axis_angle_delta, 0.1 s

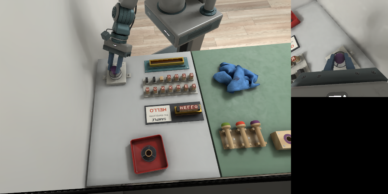R 530 253 63, 53 34 -78, 55 -84 0, 30. Base. Camera 600 735 660, -18 -43 -89, -87 49 -6

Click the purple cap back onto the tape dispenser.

position: 0.0 0.0 -0.7; gripper: 1.5
base: 0.0 0.0 0.0
